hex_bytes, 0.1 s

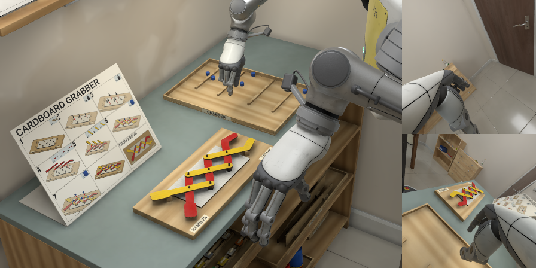R 66 1057 1743, -4 100 0, -39 -2 -92, 24, tips 14 23 134, 16 79 135, 7 47 80, -11 43 71. L 95 679 743, 0 100 1, 72 0 70, 104, tips 9 10 133, 25 -112 135, 6 -113 135, -11 -113 131. Base. Camera 1159, -2 58 82, 100 4 0

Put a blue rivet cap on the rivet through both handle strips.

7A76D37FE80A8168C8C49800800800800800800800800800800800800800800800800800800000800800800800800800800800800800800800800800800
